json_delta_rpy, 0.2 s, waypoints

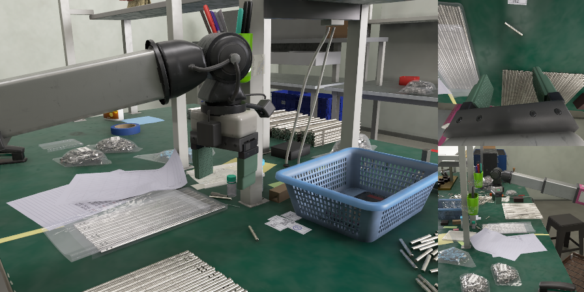R 727 438 131, 0 1 -100, 88 -48 -1, 73. Camera 802 -147 338, -14 96 -26, 99 13 -2

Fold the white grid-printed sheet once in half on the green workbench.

{"arm": {"position": {"x": -54.1, "y": 12.0, "z": -0.1}, "rotation": {"roll": 0.4, "pitch": 1.0, "yaw": 7.0}, "grip": 0.73}}
